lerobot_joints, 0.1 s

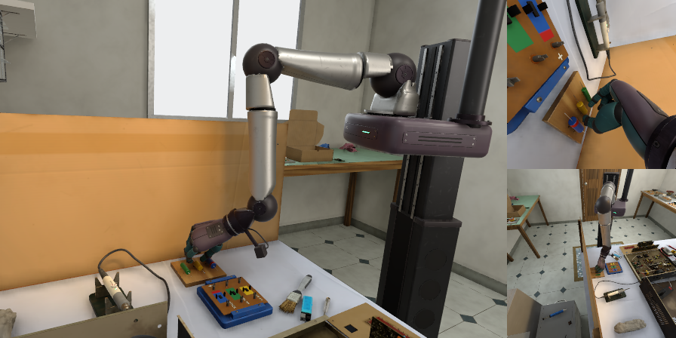R joints -2 90 10 92 22 -58 -60, 552 16 35, 27 -54 -80, 92 39 5, 10, tips 15 29 124, 15 64 125, 6 44 75, -10 40 66, -22 39 59. Torso joints 872. Base. Camera 552 877 465, -15 -97 -20, -99 14 7
{"j1.pos": -1.7, "j2.pos": 90.2, "j3.pos": 10.1, "j4.pos": 91.9, "j5.pos": 22.4, "j6.pos": -57.9, "j7.pos": -59.9, "grip.pos": 10, "thumb_x.pos": 15.2, "thumb_y.pos": 29.3, "thumb_z.pos": 124.2, "index_x.pos": 15.3, "index_y.pos": 64.3, "index_z.pos": 125.2, "middle_x.pos": 6.2, "middle_y.pos": 43.7, "middle_z.pos": 74.5, "ring_x.pos": -9.9, "ring_y.pos": 39.9, "ring_z.pos": 65.8, "little_x.pos": -21.7, "little_y.pos": 39.2, "little_z.pos": 59.3, "t1.pos": 872.2, "forward.pos": 0.0, "left.pos": 0.0, "turn_left.pos": 0.0}

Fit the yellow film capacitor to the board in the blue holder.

{"j1.pos": -1.7, "j2.pos": 91.9, "j3.pos": 9.8, "j4.pos": 90.5, "j5.pos": 21.1, "j6.pos": -58.1, "j7.pos": -59.0, "grip.pos": 10, "thumb_x.pos": 15.4, "thumb_y.pos": 29.0, "thumb_z.pos": 124.5, "index_x.pos": 15.1, "index_y.pos": 64.9, "index_z.pos": 125.3, "middle_x.pos": 6.1, "middle_y.pos": 43.4, "middle_z.pos": 74.6, "ring_x.pos": -10.0, "ring_y.pos": 40.0, "ring_z.pos": 66.2, "little_x.pos": -21.4, "little_y.pos": 39.2, "little_z.pos": 59.8, "t1.pos": 872.2, "forward.pos": -0.1, "left.pos": -0.3, "turn_left.pos": 0.0}
